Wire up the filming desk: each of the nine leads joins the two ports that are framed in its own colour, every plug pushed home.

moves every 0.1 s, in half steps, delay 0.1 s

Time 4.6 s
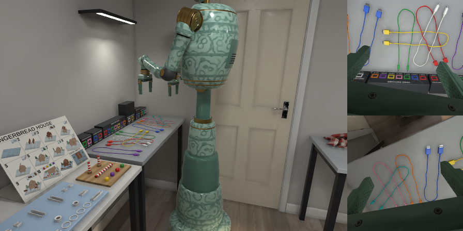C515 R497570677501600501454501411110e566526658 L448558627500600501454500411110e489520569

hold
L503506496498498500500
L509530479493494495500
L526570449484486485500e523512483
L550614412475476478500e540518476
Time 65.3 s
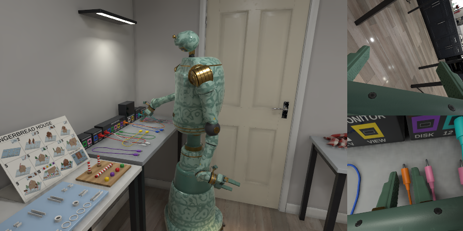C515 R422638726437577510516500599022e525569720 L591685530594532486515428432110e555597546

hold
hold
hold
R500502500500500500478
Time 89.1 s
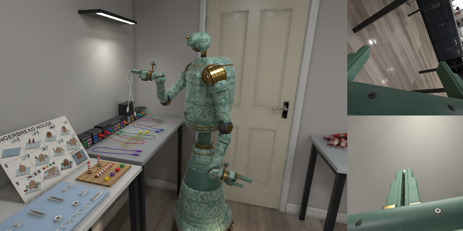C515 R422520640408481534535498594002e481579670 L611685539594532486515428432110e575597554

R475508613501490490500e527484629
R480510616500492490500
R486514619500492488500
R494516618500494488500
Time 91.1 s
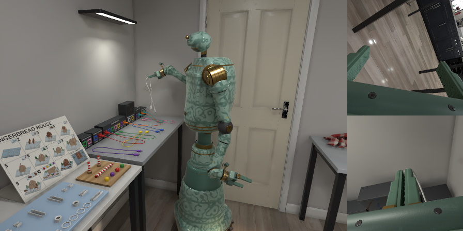C515 R440541747409532527529502596002e552560733 L611685539594532486515428432110e575597554

hold
hold
hold
hold
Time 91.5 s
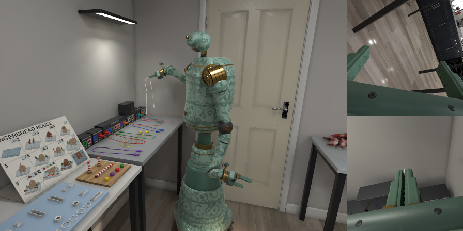C515 R440541748409532527529501596002e552560733 L611685539594532486515428432110e575597554

hold
R500518498498500498500
R499542496499500496500
R498564484497500491500e507524483
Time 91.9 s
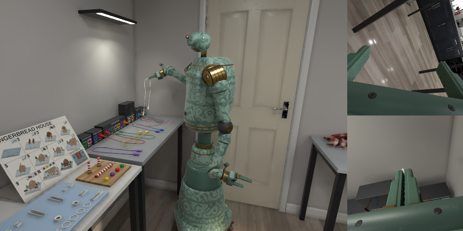C515 R439544747410533527529502596002e552561733 L611685539594532486515428432110e575597554

R497576467498500488500
R496574449498500488500
R496566435496500489500
R493556424496500489500
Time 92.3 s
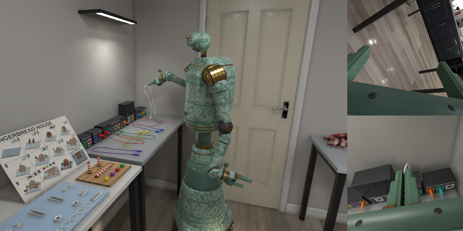C515 R439559739413540527530501595002e553566729 L611685539594532486515428432110e575597554

R492550420496498487500e475522492
R488546421496498487500e467522493
R485548423496500489500e461520492
R483550423496500489500e457522489
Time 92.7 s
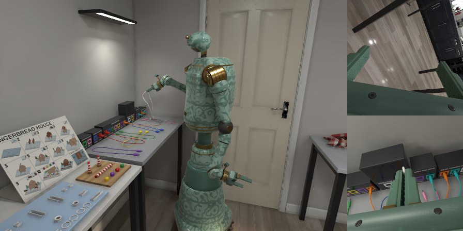C515 R436571722416548526530501595002e548571727 L611685539594532486515428432110e575597554

R481552422496498487500e452526485
R481552426496498487500e451528478
R481554426496498487500e450532470
R479554426496498489500
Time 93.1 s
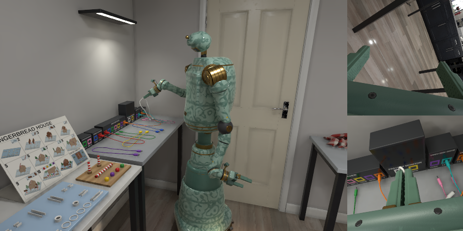C515 R432583705421556524530501595002e538577723 L611685539594532486515428432110e575597554

R479554426496500489500
R479554426496500487500
R479554428496498487500
R479554428496498487500e462534442
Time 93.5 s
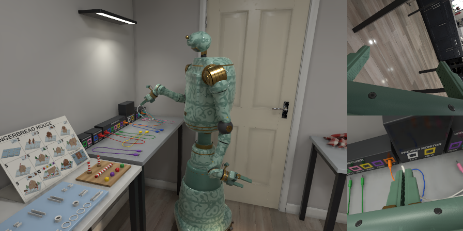C515 R428595689426564523530500595002e527585713 L611685539594532486515428432110e575597554

R479554428496500489500e465532436
R479554428496500489500e465526438
R478554430498498490500e466518442
R479556428498498490500
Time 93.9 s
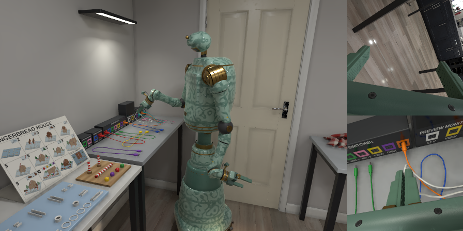C515 R423607674432571521530500595002e519591700 L611685539594532486515428432110e575597554

R479556428496500489500
R478556430496500489500
R478554430496500489500
R478556430496500489500
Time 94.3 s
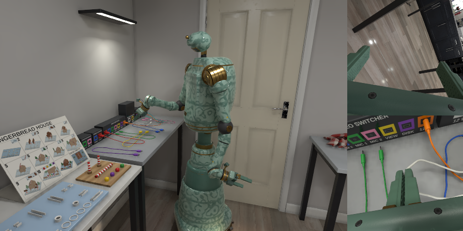C515 R418620658439576519530500595002e512594687 L611685539594532486515428432110e575597554

R478556432498498490500
R483548441497498491500
R485540449497500495500
R490532462496500497500
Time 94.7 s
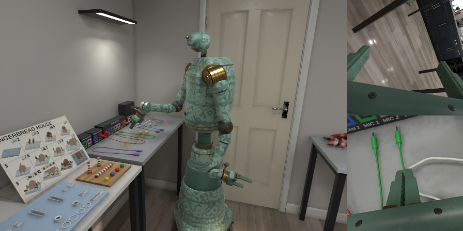C515 R413631644444581518530500595002e504594676 L611685539594532486515428432110e575597554

R494524475
R498512488
hold
hold
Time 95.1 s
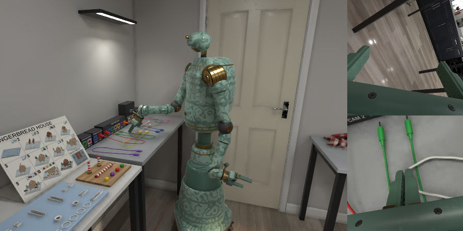C515 R412636640445582517530500596002e502593672 L611685539594532486515428432110e575597554

hold
hold
R500500500500500500520
hold
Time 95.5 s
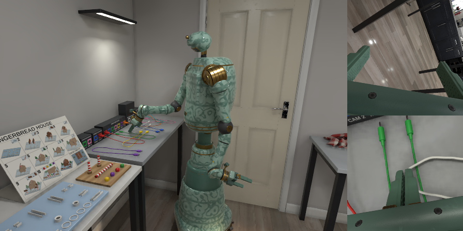C515 R412636640445582517530500596002e502593672 L611685539594532486515428432110e575597554

hold
hold
hold
hold
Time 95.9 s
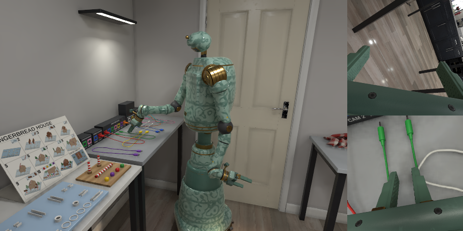C515 R412636640445582517530500596022e502593672 L611685539594532486515428432110e575597554

hold
hold
R502466500500504500510
R506432503500512502500
